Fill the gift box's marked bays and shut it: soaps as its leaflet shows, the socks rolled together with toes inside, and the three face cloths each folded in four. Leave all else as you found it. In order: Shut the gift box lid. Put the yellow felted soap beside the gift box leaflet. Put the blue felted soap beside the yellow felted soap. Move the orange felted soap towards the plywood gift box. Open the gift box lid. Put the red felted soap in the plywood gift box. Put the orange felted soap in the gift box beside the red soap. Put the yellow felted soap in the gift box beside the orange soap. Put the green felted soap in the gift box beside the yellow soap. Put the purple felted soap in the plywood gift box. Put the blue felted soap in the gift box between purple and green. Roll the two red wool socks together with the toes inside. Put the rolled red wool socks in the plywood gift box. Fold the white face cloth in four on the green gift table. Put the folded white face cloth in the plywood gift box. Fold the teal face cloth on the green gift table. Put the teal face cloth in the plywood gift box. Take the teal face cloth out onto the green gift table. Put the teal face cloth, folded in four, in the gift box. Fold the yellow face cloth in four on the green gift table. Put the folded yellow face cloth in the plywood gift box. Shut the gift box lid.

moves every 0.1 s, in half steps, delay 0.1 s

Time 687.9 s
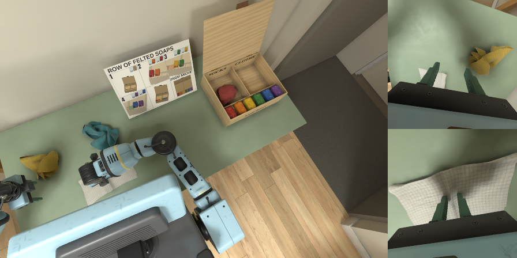C571 R423757269500600500586500552024e494694299 L366725252500600500451500587060e351691180

hold
R503506501499500498497
hold
R500506500500500500497
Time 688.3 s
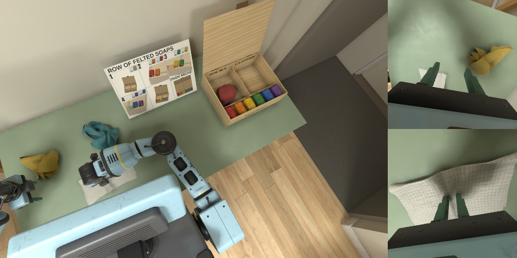C571 R423757269500600500586500552018e494694299 L366725252500600500451500587060e351691180

hold
R502506499500500500497
hold
R500506500499500498497
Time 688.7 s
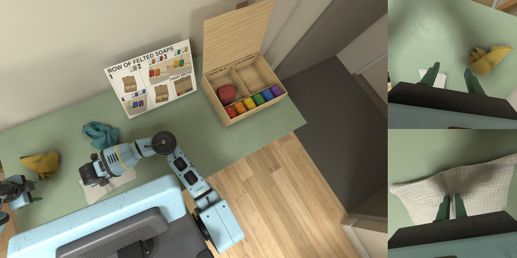C571 R423757269499600500586500552013e494694299 L366725252500600500451500587060e351691180

hold
R500506500500500500497
hold
R503506501500500500497
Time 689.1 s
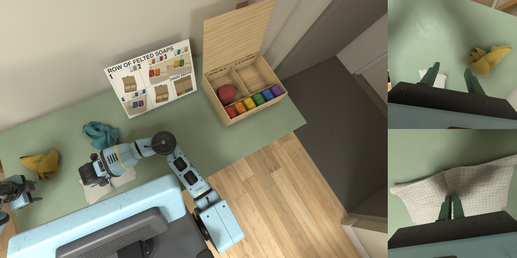C571 R422757269499600500586500552006e493694298 L366725252500600500451500587060e351691180

hold
hold
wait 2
R502500499499500498540
R502496499499500498540
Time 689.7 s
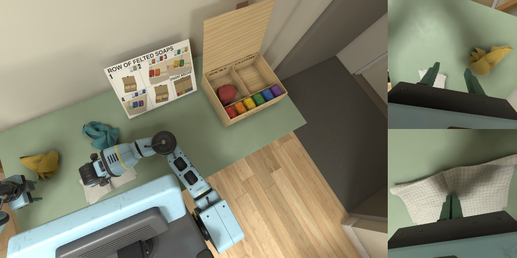C571 R423757269499600500586501552002e494694299 L366725252500600500451500587060e351691180

R500492500500500500540
R500490500500500500540
R500494500500500500540
R500496500500500500540
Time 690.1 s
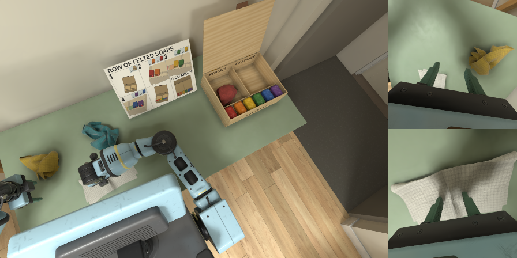C571 R423756269500600500586500552054e494694299 L366725252500600500451500587060e351691180

hold
hold
hold
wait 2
R500504500
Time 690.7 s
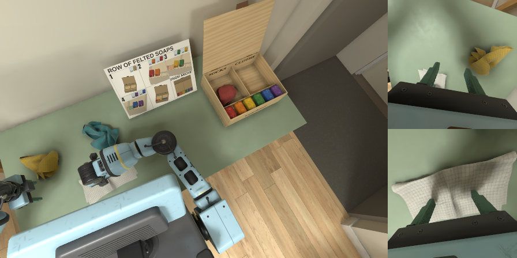C571 R423755269500600500586500552086e494693299 L366725252500600500451500587060e351691180

R500506500
R500508500
R500508500
R500510500
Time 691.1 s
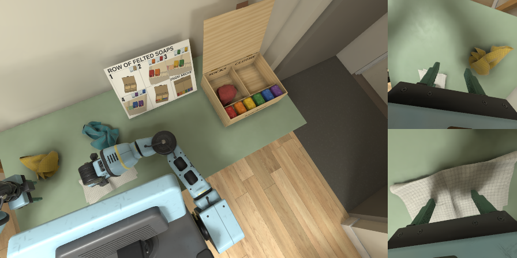C571 R423756269500600500586500552086e494694299 L366725252500600500451500587060e351691180

R500510500
hold
hold
R500508500500500500497
hold
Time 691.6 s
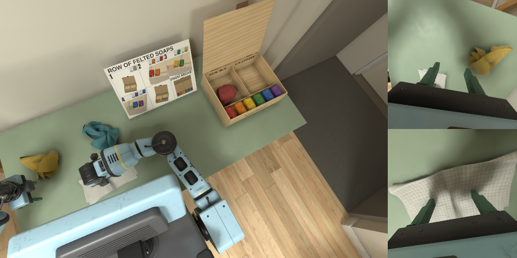C571 R423757269499600500586500552086e494695299 L366725252500600500451500587060e351691180

R500508500499500498497
hold
R500508500500500500497
hold
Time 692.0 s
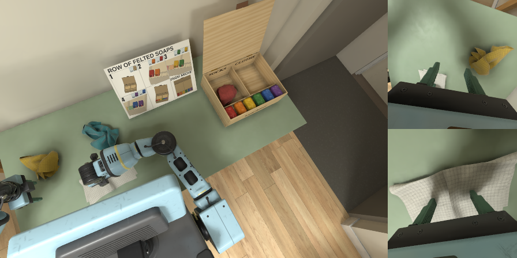C571 R423757269500600500585500552081e494695298 L366725252500600500451500587060e351691180

R501508502500500500497
hold
R500508500499500498497
hold
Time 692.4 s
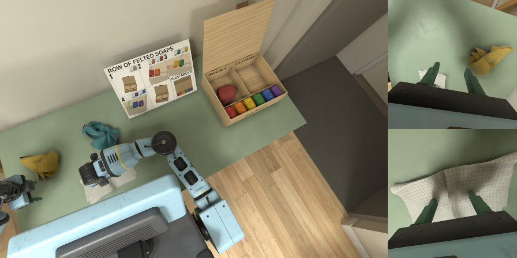C571 R422757269499600500585501552076e494695299 L366725252500600500451500587060e351691180

R502508499500500500497
hold
R503508501500500500497
hold
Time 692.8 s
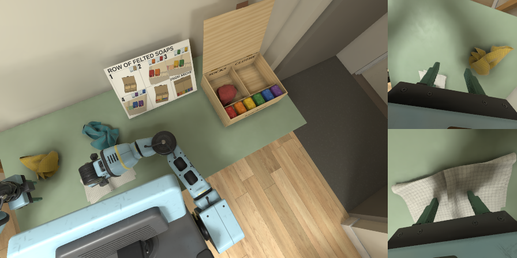C571 R422757269499600500585501552070e494695299 L366725252500600500451500587060e351691180

R500508500499500498497
hold
R500508500500502500497
hold
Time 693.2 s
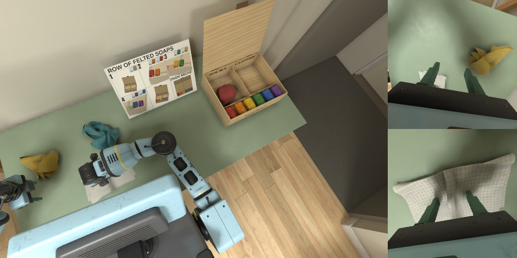C571 R422757269500600500585500552064e494695298 L366725252500600500451500587060e351691180

R503508501500500500497
hold
R500508500499500498497
hold
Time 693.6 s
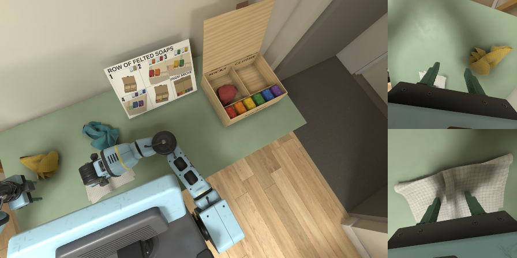C571 R423757269499600500586501552059e494695299 L366725252500600500451500587060e351691180

R500508500500500500497
hold
R503508501500500500497
hold
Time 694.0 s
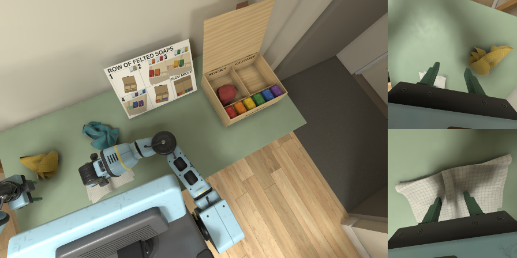C571 R422757269499600500586500552053e494695299 L366725252500600500451500587060e351691180

hold
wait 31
R500508500499500498497
R500508500499500498508
R503508501500500500497
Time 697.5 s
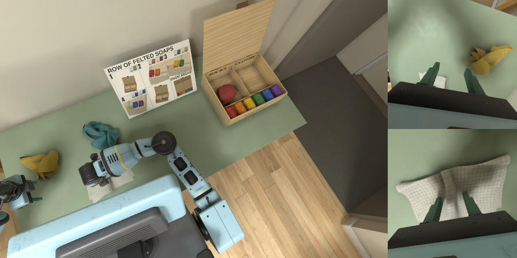C571 R422757269500600500586500552048e494695299 L366725252500600500451500587060e351691180

hold
hold
R500508500499500498497
hold
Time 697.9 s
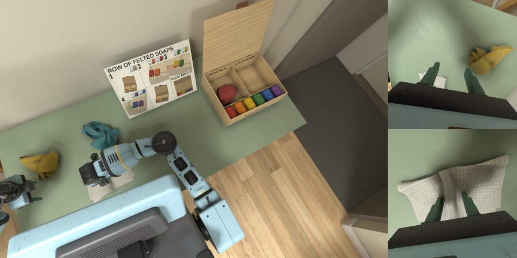C571 R423757269499600500586501552045e494695299 L366725252500600500451500587060e351691180

R500508500500500500497
hold
R501508502500500500497
hold
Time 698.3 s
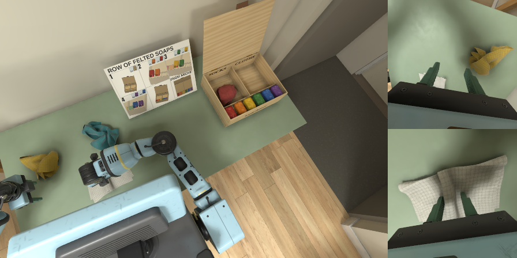C571 R422757269499600500586500552039e494695299 L366725252500600500451500587060e351691180

R500508500499500498497
hold
R502508499500500500497
hold
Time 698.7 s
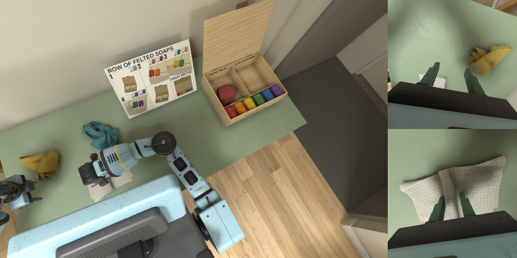C571 R422757269500600500586500552034e493695298 L366725252500600500451500587060e351691180

R503508501500500500497
hold
R500508500499500498497
hold
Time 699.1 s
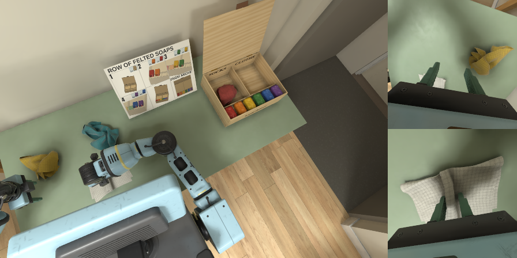C571 R423757269499600500586501552028e494695299 L366725252500600500451500587060e351691180

R500508500500500500497
hold
R503508501500500500497
hold
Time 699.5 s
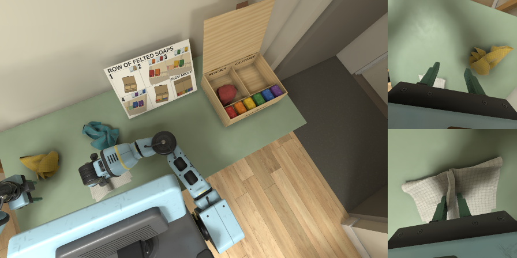C571 R422757269499600500586500552023e494695299 L366725252500600500451500587060e351691180

R500508500499500498497
hold
R500508500500500500497
Re500496500
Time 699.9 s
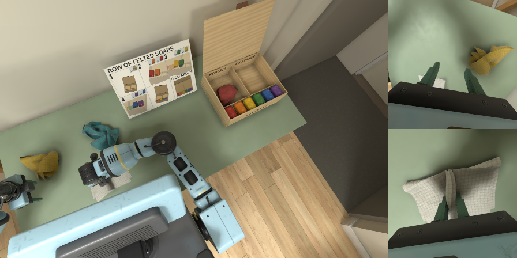C571 R423757269500600500586500552018e494695298 L366725252500600500451500587060e351691180

R503508501500500500497
hold
R500508500499500498497
hold
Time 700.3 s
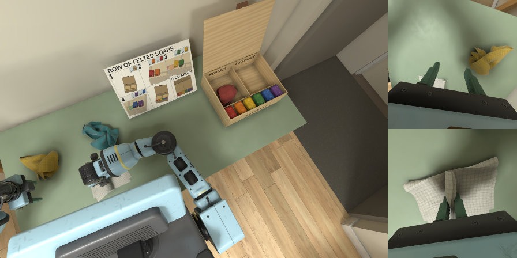C571 R423757269499600500586500552013e494694299 L366725252500600500451500587060e351691180

R500508500500500500497
hold
hold
hold
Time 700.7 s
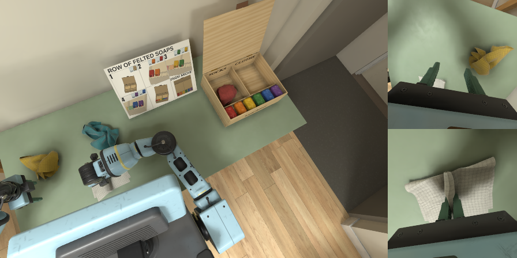C571 R423757269500600500586500552006e493694298 L366725252500600500451500587060e351691180

hold
R500508500499500498497
hold
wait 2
R500496500
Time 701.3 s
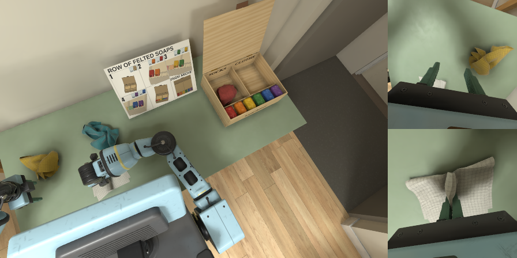C571 R422757269500600500586500552003e493694298 L366725252500600500451500587060e351691180

R500482500
R501468502
R501458502
R500454500
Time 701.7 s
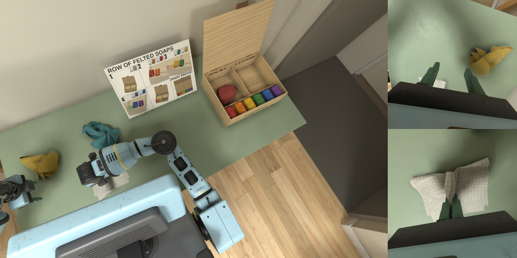C571 R423752269500600500586500552003e494692298 L366725252500600500451500587060e351691180

R500454500
R500454500
R500456500e501472497
R500456500e504472498
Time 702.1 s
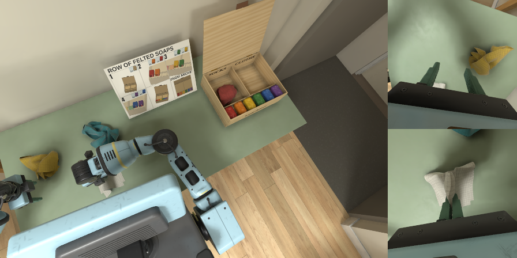C571 R423742269500600500586500552003e494687298 L366725252500600500451500587060e351691180

R500454500e501474497
R498454501e503478497
R498456501e500478496
R500468500e503480497
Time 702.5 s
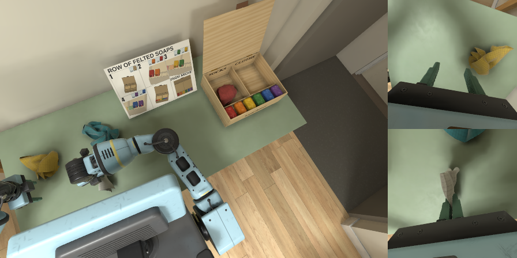C571 R423732269500600500586500552003e494681298 L366725252500600500451500587060e351691180

R500476500e501486497
R500490500e502496499
hold
hold
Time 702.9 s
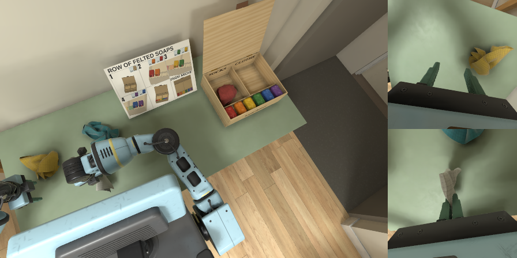C571 R423728269500600500585500552003e494678297 L366725252500600500451500587060e351691180

hold
hold
hold
hold
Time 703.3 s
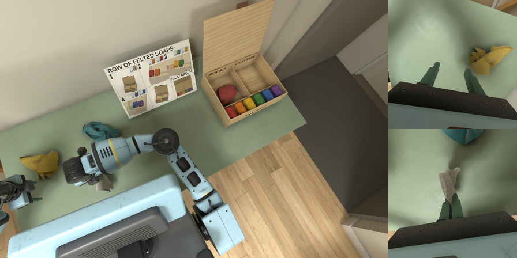C571 R423727269500600500585500552003e494678297 L366725252500600500451500587060e351691180

hold
hold
hold
hold
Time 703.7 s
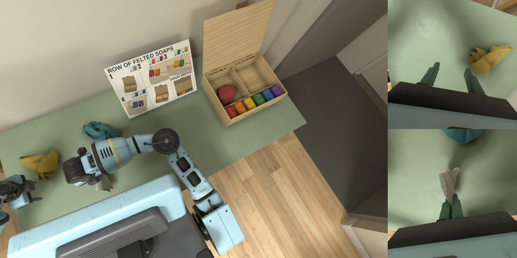C571 R423728269500600500585500552003e494678297 L366725252500600500451500587060e351691180

hold
hold
hold
hold
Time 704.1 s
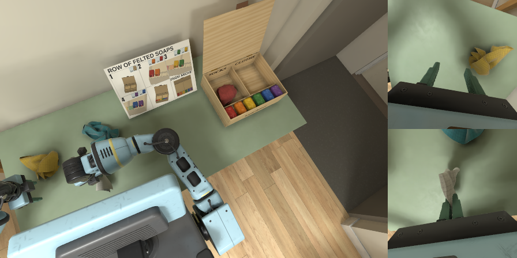C571 R423728269500600500585500552003e494678297 L366725252500600500451500587060e351691180

hold
B500498500
B500495500
R502500499 B500492500
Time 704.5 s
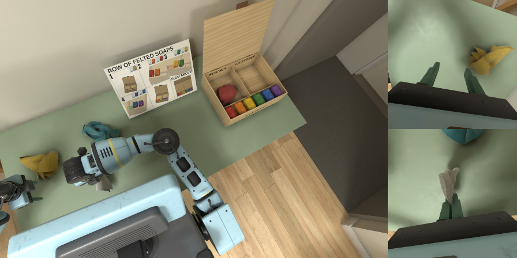C571 R423728269500600500585500552003e495678297 L366725253500600500451500587060e351691180

B500489500
B500485500
B500482500
B501479500
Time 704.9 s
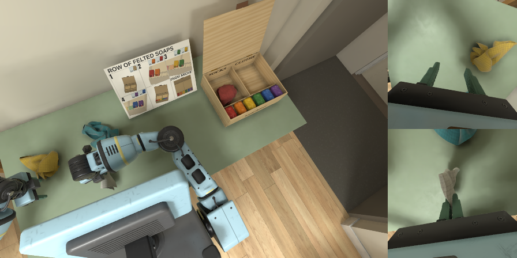C571 R427728271500600500585500552003e499678299 L370725255500600500451500587060e355691182

B501476499
B500474499
B500471500
B500469500
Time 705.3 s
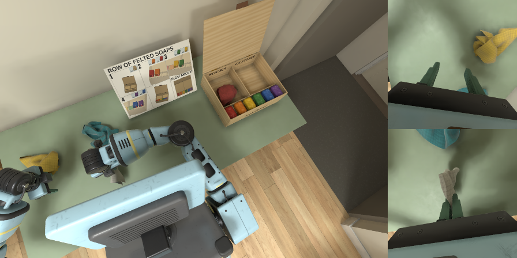C571 R438728278500600500586500552003e508678305 L381725261500600500451500587060e364691188

B500467500
B501465500
B501464500
B501463500
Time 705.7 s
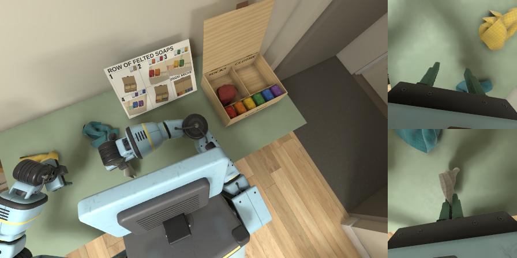C571 R451728285500600500586500552003e521678312 L394725269500600500451500587060e377691195

B500462499
B500462499
B500462500
B501463500
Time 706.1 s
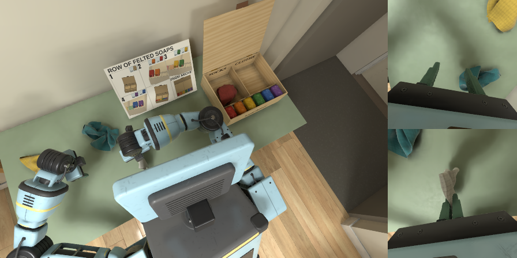C571 R466728294500600500586500552003e535678320 L409725277500600500452500587060e391691204

B501463500
B501464500
B500465500
B500467499
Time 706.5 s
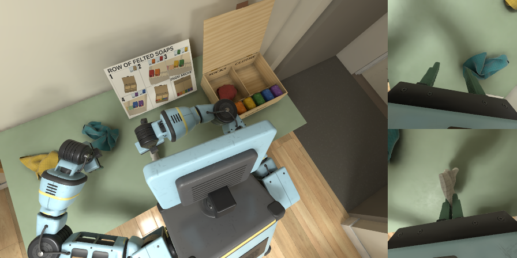C571 R480728302500600500586500552003e550678329 L423725286500600500452500587060e406691212

B500469499
B501471500
B501473500
B500476500
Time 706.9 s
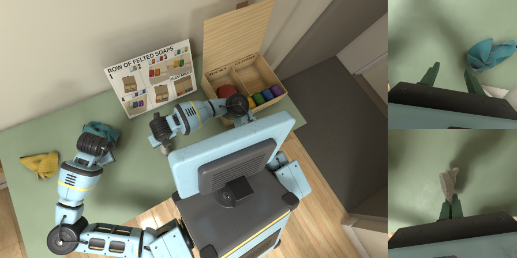C571 R492728309500600500586500552003e562678335 L435725292500600500452500588060e418691219

B500479500
B500482500
B500485500
B500488500
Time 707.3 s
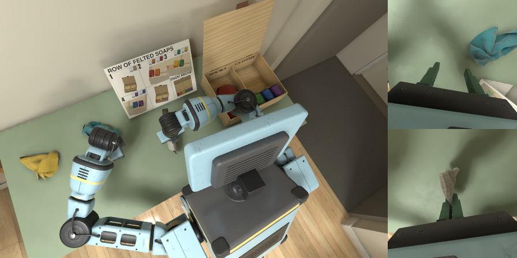C571 R499728313500600500586500551003e570678340 L442725296500600500452500588060e426691224

B500491500
B500495500
hold
hold
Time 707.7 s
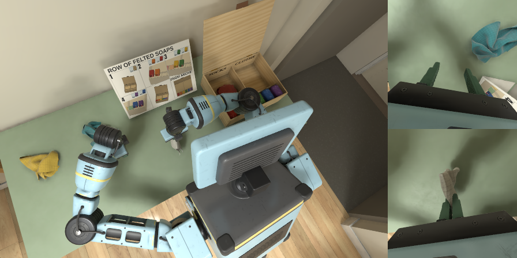C571 R503728315500600500586500551003e574678342 L446725298500600500452500588060e430691226

hold
hold
hold
hold
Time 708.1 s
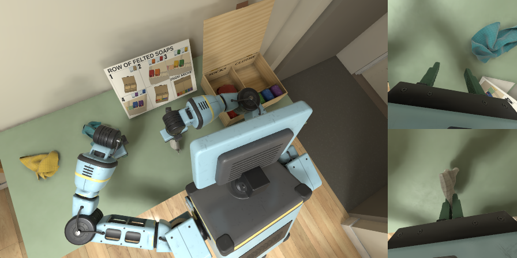C571 R502728315500600500586500551003e574678342 L445725298500600500452500588060e430691226

hold
hold
hold
hold
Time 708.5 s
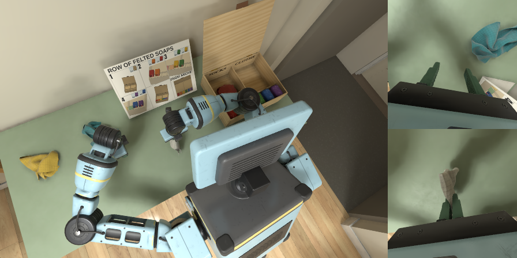C571 R502728315500600500586500551003e574678342 L445725298500600500452500588060e430691226

hold
hold
hold
hold
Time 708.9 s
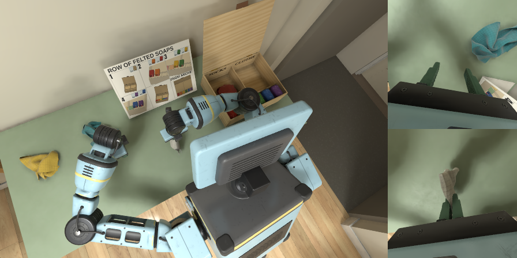C571 R502728315500600500586500551003e574678342 L445725298500600500452500588060e430691226

hold
hold
hold
hold
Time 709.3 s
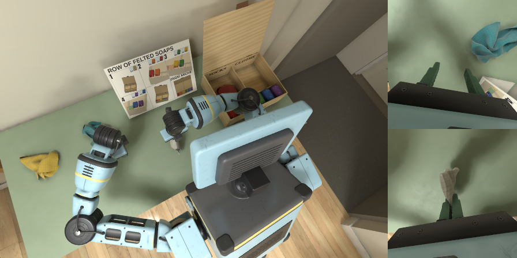C571 R502728315500600500586500551003e574678342 L445725298500600500452500588060e430691226

hold
hold
hold
R509480511
R519460525
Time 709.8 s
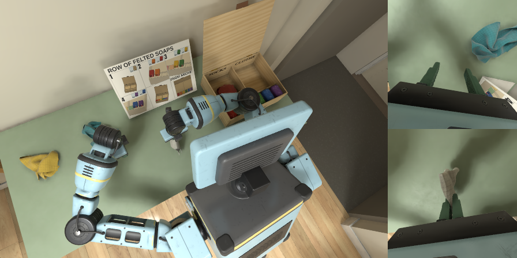C571 R503727315500600500586500552003e574678342 L445725298500600500452500588060e430691226

R529444538
R536434545500502500500
R541434552
R545440555
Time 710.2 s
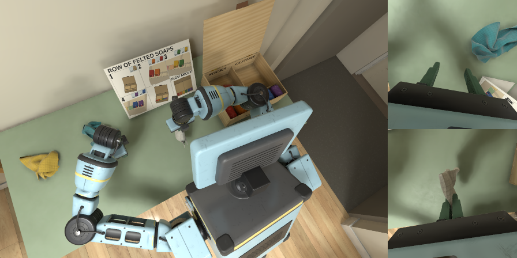C571 R510714324500600500586500551003e581673346 L445725298500600500452500588060e430691226

R549448560e553474519
R554458562500502500500
R558468567501502497500e562478517
R559478568e565476514
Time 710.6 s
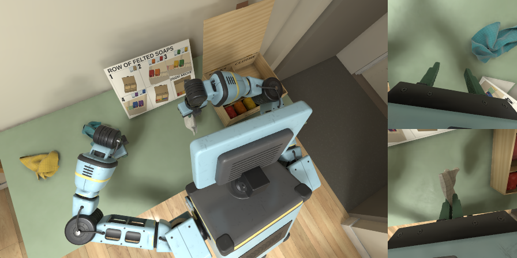C571 R521704337500600500587500550003e593669350 L445725298500600500452500588060e430691226

R561482568e563486515
R564484569501502497500e561498516
R564486569e555496512
R564488569501500497500e561486505
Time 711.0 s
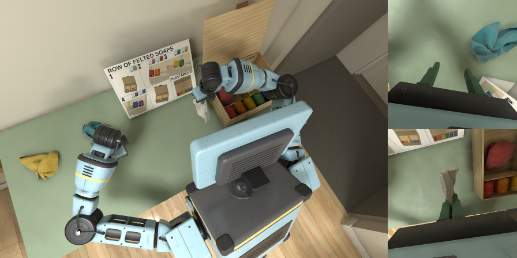C571 R536700352501600501587498549003e607666353 L445725298500600500452500588060e430691226

R565490568503500497500e559484501
R565492568e554496504
R567494565501502497500e552506504
R570496564501502497500e550510505
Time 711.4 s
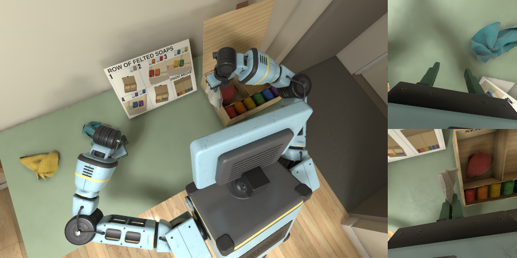C571 R550697367503600502587497549003e620664354 L445725298500600500452500588060e430691226

R571496561503502497500e551510502
R572498559503500497500e548510501
R574500558502500495500e547508498
R575500560e544506497
